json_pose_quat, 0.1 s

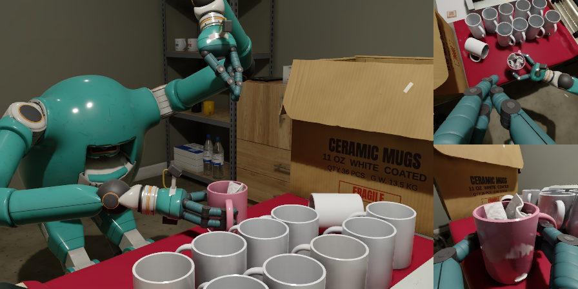R 724 -46 50, 67 74 -11, 74 -67 0, 72, tips 0 -43 145, 12 46 146, -12 47 147. L 624 40 279, 46 -18 -87, -38 -93 -1, 0, tips 0 -23 142, 12 -20 156, -12 -23 158. Camera 1337 -631 394, -72 65 -24, 67 74 -1
{"right": {"position": [0.724, -0.046, 0.050], "rotation": [0.270, -0.680, -0.304, -0.610], "gripper": 0.072, "thumb": [0.000, -0.043, 0.145], "index": [0.012, 0.046, 0.146], "middle": [-0.012, 0.047, 0.147]}, "left": {"position": [0.624, 0.040, 0.279], "rotation": [0.047, 0.948, -0.187, 0.253], "gripper": 0.000, "thumb": [0.000, -0.023, 0.142], "index": [0.012, -0.020, 0.156], "middle": [-0.012, -0.023, 0.158]}}

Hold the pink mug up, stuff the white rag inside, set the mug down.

{"right": {"position": [0.724, -0.046, 0.049], "rotation": [0.270, -0.681, -0.304, -0.609], "gripper": 0.057, "thumb": [0.000, -0.025, 0.143], "index": [0.012, 0.030, 0.145], "middle": [-0.012, 0.031, 0.146]}, "left": {"thumb": [0.000, -0.032, 0.136], "index": [0.012, -0.015, 0.156], "middle": [-0.012, -0.014, 0.157]}}
